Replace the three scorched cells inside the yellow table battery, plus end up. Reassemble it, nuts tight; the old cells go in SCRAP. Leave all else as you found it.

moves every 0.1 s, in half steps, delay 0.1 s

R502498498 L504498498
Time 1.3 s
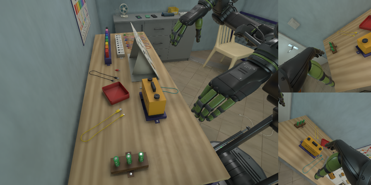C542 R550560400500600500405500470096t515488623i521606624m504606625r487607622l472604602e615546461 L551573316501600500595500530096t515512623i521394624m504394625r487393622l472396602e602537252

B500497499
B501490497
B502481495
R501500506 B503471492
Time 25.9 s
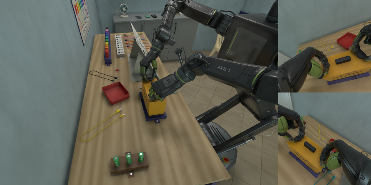C542 R512608398514596475412501453019t516530624i524563625m506564624r490541562l478540556e554537491 L519608364488595527592500539018t514470624i524437625m506437625r491459558l479460553e583544295

R498498500498452502500t500517495i498490497m500494499 L505500506500398498500i498508497r499499499l500499499e435500598
R500500502498458502500t501518494i498489496m500493498r500501498l501501498 L505500508500398498500t503487497
R500500502498470500500t501519493i498488496 L505498508500408498500t503486496r500499499l500499499
R500500502500482500500t501520493m500492498r500501498l500500498 L505500506500436498500t504484495i499509497m499508497r500499499
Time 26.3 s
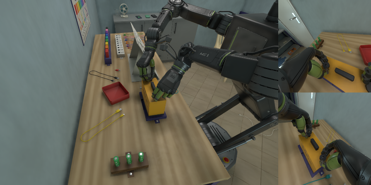C542 R512608398522596480433500426018t516530624i524563625m506564624r490541560l478541554e553545492 L519608364473595513545500590019t514471624i524437625m507437625r490458557l478459551e571543313

Rt500521493i498487496 L504500504500470498500r500499499e487504531
Rt499522492i498486495r500501498l500501498 L506500501500492498500t504483495
Lt504482495i498511497m500509496
Rt499521493i498487496r500501498
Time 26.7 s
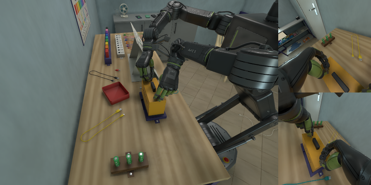C542 R512608398523595482439500421018t517530624i524563625m506563624r490542558l478541552e552547492 L519608364471595505517500599018t514470624i524437625m506437625r490457556l478458551e567545321

Rt499520493m500493498 L502498502
Rt499510497i499494498m500496499r499500500 Lt501491497i499506498m500505498
Rt500500499i500500499m500499500r500500501 L502498500500502500500t499500500i500500499m499500500
R502500502502504500500t500498500i500502500m500502500 L502498500500520500500t500502500i500498500m500498500
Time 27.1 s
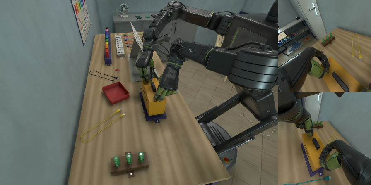C542 R512608398523596482439500421020t517529624i524564625m506564624r490543557l478542551e553547492 L519608364471596505517500598019t515471624i524436625m506436625r490457556l478458551e567545321

R502500502502512500500t500496500i500504500m500504500 L502498498500546500500t500504500i500496500m500496500
R504498500500522500500t499495500i500505500m500506500r500500502l500499501 L500498496500572500500t500506500i500495500m500494500r500501502l500501501e534488431
R504498500500534500500i499505500m500506501r499500503l501498505 L497498494500596502500t500504500i499496500m500494500r500502506l501503503
R506498499502544498500t499498500i500503500m500506501r500498505l500499503e507458493 L499498494500600502500r500502506l500501504e560496404
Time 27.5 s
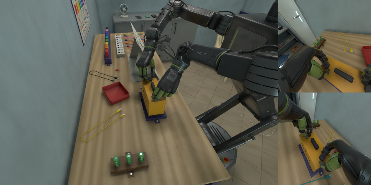C542 R512608399520596478427500432030t517524624i524570625m506569624r490543559l478541553e554542492 L519608365477596518563500578031t515476624i524430625m506430625r490459558l478459552e574543307

R508500499502548498500t499499500m500505501r500499504l501498503e504478496 L501496494500592500500t500501500m500499500r500501502l500501503
R506500499502552500500i500499500m500504502l501498503e497498494 L499496494500584500500i500501500r500500504l501501505
R504500502502560498500r500500502 L496498496500580500500i500501500m500501500r500500504l501501504
R504502502502568498500m499501501r500500502l500500502 L496500498500576500500r500500504l501500504e537500463
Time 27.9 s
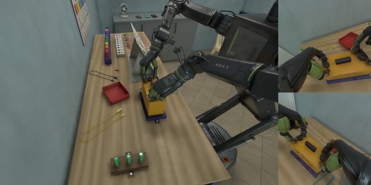C542 R513608398511596473406500465033t516523624i524570625m507573626r490542563l479538557e554539491 L519608364493596527597500524032t515477624i523430626m506429625r490460564l479461558e585544293

R504502502502574498500 L498500500502572500500e526490478
R506504501502584498500r500499501l500500501 L498498498502564500500l500500501
R508504499502590498500m499500501r500499501l500500501 L496498498502558500500
R510504499504598498500m500499501 L496498500502554502500
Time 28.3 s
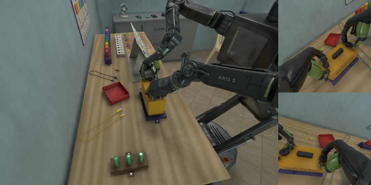C542 R512607398493595470403500523033t516523624i524570625m506573625r490541565l479538559e549538480 L519608364508596528597499476031t515477624i523430626m506430625r490460566l479461560e589543289

R510504497504608496500r500499501l500501501e473498380 L498496500500548502500
R510504497504600496500m500499500 L500496500500538502500
R510502495504584496500 L502498502500526500500
R508500497502554498500 L502498502500514500500
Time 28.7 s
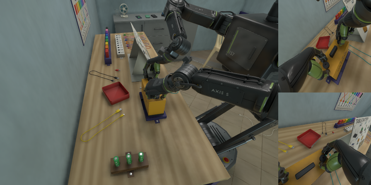C542 R512607398476595483442500581033t516523624i524570625m506572626r490540566l478539560e545539459 L518608364515596526586500450031t515477624i523430626m506430625r490460566l479461560e588548289

Rm500498500
hold
R504498502500500498500
Rm500499499
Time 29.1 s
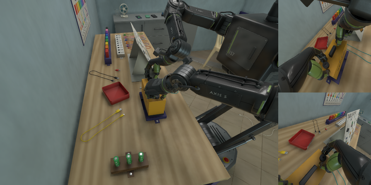C542 R513607398474595485449500586032t516523624i524570625m506571626r490540566l478539560e545540456 L518608364515596525585500448031t515477624i523430626m506430625r490460566l479461560e588549289

Rm500499499
R502500502
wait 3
Rt499503500i500495500 L500498500t500496500i500505500m500504500
R502498500500498500500m500501500
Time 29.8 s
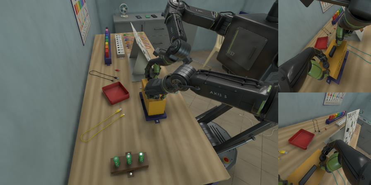C542 R513608398475596485449500586032t516523624i524570625m506571625r490540566l478539560e545540456 L518608364515596525585500448031t515476624i523430626m506430625r490460566l479461560e588549289

Rt499503500i500495500 Lt500496500i500506500m500504500
R500498502498496500500t500503500i500496500 Lt500497500m500504500
R500498502498492500500 L502498502500498500500t500497500i500501499m500504500
R502498502500486500500t500503500i500500499 L502498502500496500500t500497500m500499500
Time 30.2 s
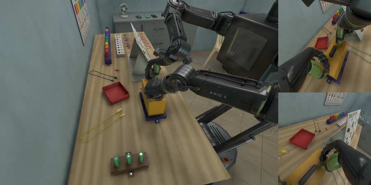C542 R513608398476596484446500584026t515527624i524564626m506572625r490540566l478539560e545540457 L518608364515596525586500448022t515472624i524435626m506435625r490460566l479461560e588549289

R500498502500470502500t501508498i499495498m500496499 L504498502500492500500t501488497i499509498m500506498r500500499l500500499
R500498504498448502500t503525491i498485495m500487496r500500498l500500498e507488550 L504498502500486500500t503475491i498515496m500512495r500500497l501500497
R499498506498422500500t503526490i498483495m499486495r500500497l501500497 L504498502500472500500t504471488i498518494m499516493
R497498506498402500500t503527489i498483494r500500497e520498607 L504498502498460500500t504474490i498516495m499514494r500500497l501499497
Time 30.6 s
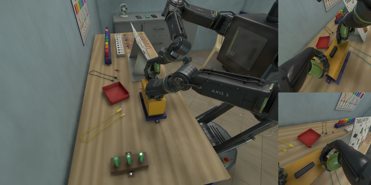C542 R513608398481596478425500566019t515530623i524564625m506565623r490540565l478539559e545539463 L518608364513595527590500456018t514469624i524437625m506436625r490460564l479461558e588548289

R495498507496398502500t504527490i497481494m500492498r500500497l501500497 L504498502498452500500t504476491i497515495r500500497
R494498505496404502500t504528489i496480493r500500497e529510594 L504498502500446500500t503481494i497513496m500511496l500500498
R496498502498412502500t505529488r500500497l500500498 L506500501500438500500t503486496i497509497m501508497r500500497l500500498
R496498500498420502500t505531487i496479492m499492497r500501497l500501498e522498548 L506498501500430500500t503487497m501506498l500500498
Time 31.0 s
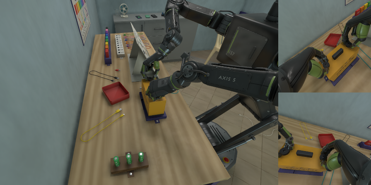C542 R513608398503596471400500491017t514531623i525563626m506563623r490540561l479539555e552540487 L519608364501596529600500497017t514469624i525437626m506437625r490460560l479460555e589540291

R498498500498428500500t505527489i496482494m499493497l500501498e516490527 L506498501502426500500t503488497i498508498r500499497l500499498
R498498500498436500500t505522492i496484495m500495498r500501498l500501498 L506498501502422500500l500499498
R498498500496442500500t504519494i496486496m500497499r499501498l500501498 L506500503500418500500t503489497i498507498m500505498l500499498
R498498500496448502500t504515495i498487496m500498499 L505500506500410498500t503491497r500499499e441496578
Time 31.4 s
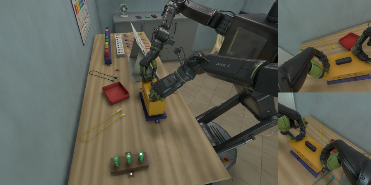C542 R512608398515596475413501450017t514531623i524564626m506563623r490541558l479541553e554538491 L519608364487596526590500544018t514470624i525437626m506436625r490459557l479459552e584540295

R498498498498452502500t503514496i498487496r500501499l500501499 L505500506500398498500t503491498l500499499
R498498500500458502500t503513496m501499500r500501499 L505500506500396498500t503489497r499499499e441506600
R500498500498468502500t503514496i498486495 L505500508500408498500t504485496i499508498m500506498r499499499
R502498500498480502500t502516495i498485495m500498499r500501499 L505500506500432498500t504484496
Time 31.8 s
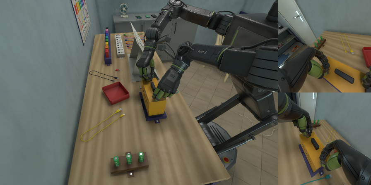C542 R512608398523596481436500423018t515531624i524564626m506564623r490542556l478542551e553547492 L519608364472595509531500595019t514471624i524438626m506437625r490458556l478458551e569541318

R502498500500492500500 L504500504500468498500t504484495r500499499
L504500502500490498500t504486496i498509497
Rt503517495m500497499
Rt503518494i497485495 Lt502492498i498506498m500504499
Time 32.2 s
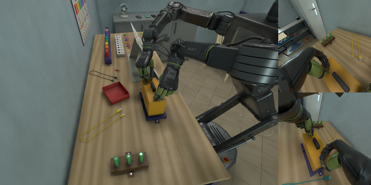C542 R512608398524595482439500421018t515531624i525564626m506563623r490543556l478542551e552548492 L519608364471596504517501599018t515470624i525437626m506436625r490457556l478458551e568542322

Lt502493498
Lt502492498
R502498498 Lt502490498i498508498m500505498
Lt502487496i498509497m500506497
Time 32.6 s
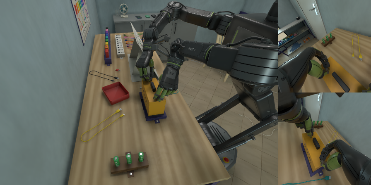C542 R512608398524595482439500421018t515531624i524564626m506563623r490543556l478542551e552548492 L519608364471596504517501599019t516470624i524437626m506436625r490457556l478458551e567542322

Lt502486496i498510497m500507497
Lt502487496
Lt502486496
Rt503514496i498488496m500498499 Lt502488497i498508498m500506498
Rt501505499i499495499m500499500 L502500500500502500500t501496499i499503499m500502499
Rt500499500i500501500m500501500 L502500498500506500500t500501500i500499500m500499500
R504498500500508500500t500497500i500503500m500503500 L502498498502528502500t500503500i500497500m500497500
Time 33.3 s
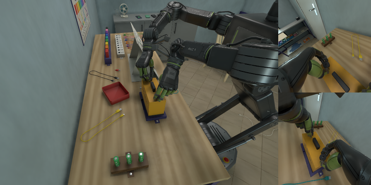C542 R512608398524595482439500421019t515530624i524564626m506563623r490543556l478542551e552548492 L519608364472596504518501598020t516470624i524436626m506435625r490457556l478458551e568542322

R504498500502516500500t500496500i500505500m500505500e504474498 L502498496502556502500t500505500i500495500m500495500e525486447
R506496497502528500500t500495500i499507499m500507501r500498503l500500502 L499498492500584500500t500506500i500493499m500495500r500501502l500501501
R506496497500538500500i499504499m500505502r500498506l500498505 L499498492500602500500t500503500i500496499r500502506l501502505e556492405
R506498499500546500500m500501501r500498506l500499503e506466495 L499496492500600502500r500501505l500502504e560500408
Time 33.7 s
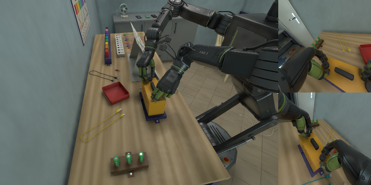C542 R512608398520596479427500431030t514525624i524571626m506570624r490541558l478542552e553543492 L519608364477596517561500579031t515476624i524429625m506431625r490458557l478459552e572540311

R506498499502550498500i500499500m500500501r500500502l501498505e502492498 L499496494500588502500i500501500r500501503l501502504e555506423
R506500501502554498500r500500502 L498496496500582500500r500502503l501502503
R504500502502562498500m500500501r500500502 L496498498500578500500t500501500r500502503
R504500502502570500500m500500501r500499503l500500502 L498498498500574500500r500500502l500500502e531492471
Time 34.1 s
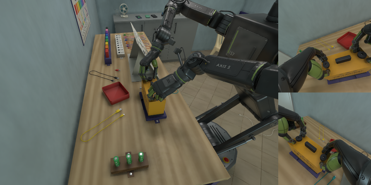C542 R513608398510596472405501469032t514524624i524570625m506570625r490540563l479539558e554538490 L519608364495596528598500519032t515476624i524430625m506429625r490461563l479462557e586541293

R504502502502578500500r500500502 L498498498502568500500r500500502
R506502501502584498500r500500502 L496496500502562500500m500500501
R508502499502590498500m500501501 L496498498502554502500r500500502l500499501
R508502497504600498500e470496392 L496498500500550502500r500499501
